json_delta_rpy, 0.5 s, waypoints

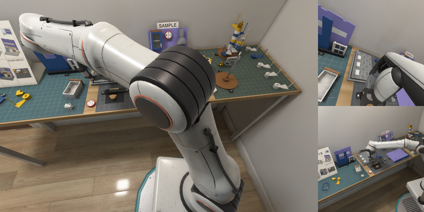R 493 508 115, 0 -1 -100, 99 -17 0, 31, tips 21 31 176, 22 101 178, 9 64 89, -14 60 80, -31 59 72. Base. Camera 12 165 581, 56 5 -83, 9 -100 0

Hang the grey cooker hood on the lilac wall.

{"arm": {"position": {"x": 23.6, "y": -135.0, "z": 1.6}, "rotation": {"roll": 0.4, "pitch": 0.3, "yaw": 32.3}, "grip": 0.12, "thumb": {"thumb_x": 2.9, "thumb_y": 31.5, "thumb_z": -8.0}, "index": {"index_x": 3.6, "index_y": -30.7, "index_z": -8.9}, "middle": {"middle_x": 0.0, "middle_y": 0.0, "middle_z": -0.1}, "ring": {"ring_x": -0.3, "ring_y": 0.4, "ring_z": -0.5}, "little": {"little_x": 0.7, "little_y": -0.5, "little_z": 0.2}}, "base": {"forward": 0.0, "left": 0.1, "turn_left": 0.0}}
